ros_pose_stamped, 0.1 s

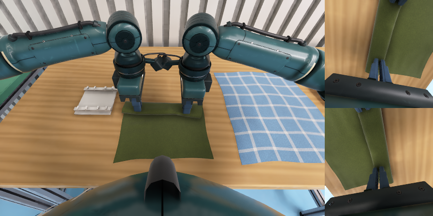R 406 -69 31, 1 0 -100, 100 -4 1, 6. L 414 72 31, 0 -1 -100, -100 3 0, 6. Base. Head 0 49. Camera 107 0 369, 66 0 -75, 0 -100 0
right_pose: {position: {x: 0.4063, y: -0.0692, z: 0.0308}, orientation: {x: 0.721, y: 0.693, z: 0.006, w: 0.003}}
right_gripper: {position: 0.0061}
left_pose: {position: {x: 0.4143, y: 0.0716, z: 0.0313}, orientation: {x: 0.695, y: -0.719, z: 0.003, w: 0.001}}
left_gripper: {position: 0.0059}
base: {forward: 0.0000, left: 0.0000, turn_left: 0.000}
head: {pan: 0.000, tilt: 0.849}

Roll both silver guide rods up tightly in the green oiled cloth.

right_pose: {position: {x: 0.4059, y: -0.0692, z: 0.0278}, orientation: {x: 0.721, y: 0.693, z: 0.004, w: 0.001}}
right_gripper: {position: 0.0080}
left_pose: {position: {x: 0.4141, y: 0.0716, z: 0.0286}, orientation: {x: 0.695, y: -0.719, z: 0.000, w: 0.003}}
left_gripper: {position: 0.0079}
